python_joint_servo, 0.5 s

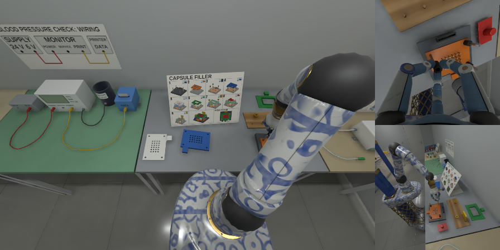R joints 32 23 0 117 -20 31 124, 412 -276 125, 6 -25 -97, -77 -63 12, 12, tips 0 -14 146, 11 7 146, -14 7 146. Torso joints 587. Base. Head 0 55. Camera 11 151 750, 57 0 -82, 0 -100 0
arm.servo_j([0.557, 0.402, -0.007, 2.046, -0.357, 0.536, 2.170])
arm.gripper.move(0.012)
arm.move_thumb(0.000, -0.014, 0.146)
arm.move_index(0.011, 0.007, 0.146)
arm.move_middle(-0.014, 0.007, 0.146)
torso.move(0.587)
base.move(0.000, 0.000, 0.000)
head.move(-0.002, 0.960)

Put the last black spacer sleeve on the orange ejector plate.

arm.servo_j([0.553, 0.400, -0.015, 2.076, -0.352, 0.531, 2.183])
arm.gripper.move(0.000)
arm.move_thumb(0.000, -0.004, 0.141)
arm.move_index(-0.001, 0.001, 0.140)
arm.move_middle(0.001, -0.001, 0.138)
